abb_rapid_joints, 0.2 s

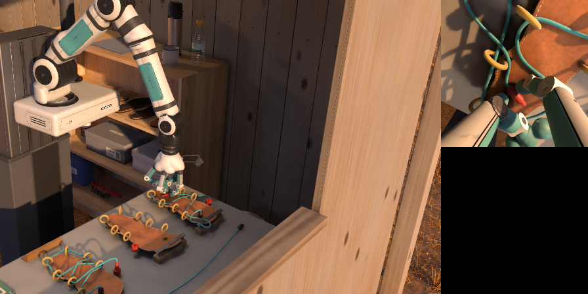R joints -8 37 119 -1 25 121, 503 61 48, -1 -1 -100, -39 -92 1, 37, tips 0 25 107, 16 -5 147, 16 22 108, -16 22 108, -16 -5 147. Torso joints 766. Base. Camera 1417 -1241 975, -44 79 -43, 86 51 7
MoveAbsJ [-7.9,36.8,118.5,-0.8,24.9,121.3], vmax, fine, tool0;
g_MoveTo 37.1;
Set_thumb [0.0,25.5,106.9];
Set_index [15.5,-4.8,147.1];
Set_middle [15.9,22.2,108.4];
Set_ring [-16.1,21.5,108.0];
Set_little [-15.5,-4.7,147.1];
Set_torso [765.7];
Set_base [0.0,0.0,0.0];

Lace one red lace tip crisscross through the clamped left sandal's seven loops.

MoveAbsJ [-8.0,37.3,118.2,0.3,24.5,120.3], vmax, fine, tool0;
g_MoveTo 37.0;
Set_thumb [0.0,25.2,108.2];
Set_index [15.7,-5.3,147.1];
Set_middle [16.2,21.4,108.3];
Set_ring [-16.0,21.5,107.8];
Set_little [-15.3,-5.1,147.1];
